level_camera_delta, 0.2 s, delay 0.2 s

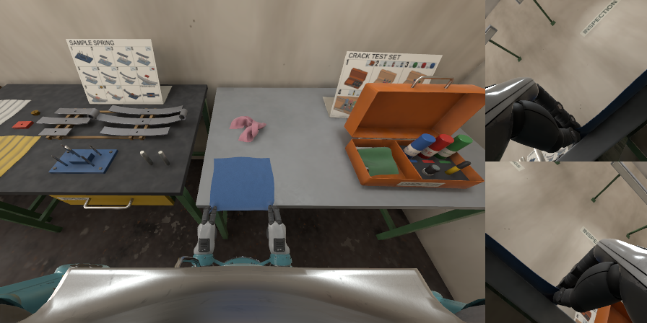R 100 565 196, 0 36 93, 0 -93 36, 0, tips 14 43 124, 18 52 126, 4 47 125. L -106 565 195, -1 36 93, 0 93 -36, 0, tips 15 -41 124, 23 -48 125, 4 -47 125. Base. Head 0 54. Camera 1399, 0 81 58, 100 0 0

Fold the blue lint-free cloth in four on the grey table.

R501459514478500500500t503520491i502484494m500493496 L499460515478500500500t503480492i497512495m501506497 B500500500
